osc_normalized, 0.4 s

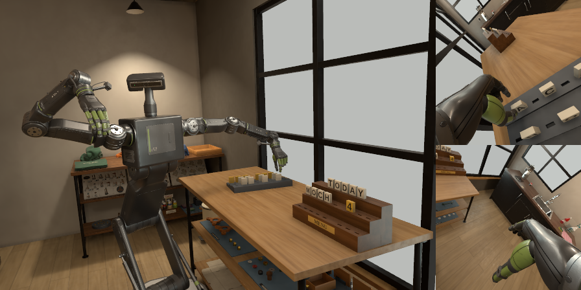R 302 -386 466, 0 0 -100, 100 0 0, 96, tips 15 -12 123, 21 106 124, 4 106 125, -13 107 122, -28 104 102. L 283 710 103, 6 -3 -100, -87 49 -7, 19, tips 15 -23 124, 15 -70 125, 6 -43 74, -10 -40 66, -21 -39 60. Base. Camera 1439 -853 566, -73 67 -15, 68 73 -6

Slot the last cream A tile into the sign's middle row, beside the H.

[0.000, 0.000, 0.000, 0.000, 0.000, 0.000, -1.00, 0.000, 0.000, 0.000, 0.000, 0.000, 0.000, 0.000, 0.000, 0.000, 0.000, 0.000, 0.000, 0.000, 0.000, 0.000, -0.001, -0.007, -0.093, 0.000, 0.000, -0.014, 0.77, -0.001, -0.031, 0.000, -0.001, 0.029, 0.000, 0.000, 0.000, 0.000, 0.000, 0.000, 0.000, 0.000, 0.000, 0.000, 0.000, 0.000, 0.000]
